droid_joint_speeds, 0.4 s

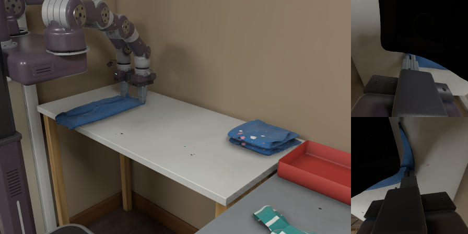R joints -23 97 3 29 1 52 -67, 547 26 16, -4 0 -100, 100 0 -4, 3. L joints -5 80 18 48 0 37 -85, 539 148 16, -5 0 -100, -100 0 5, 3. Torso joints 846. Base. Camera -561 -1235 624, 67 64 -38, 69 -73 0

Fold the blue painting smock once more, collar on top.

[-0.01, -0.35, 0.22, 0.29, 0.00, -0.20, 0.00, 1.00, 0.00, -0.19, 0.08, 0.16, -0.01, -0.07, 0.01, 0.98, 0.000, 0.000, 0.000, 0.000]
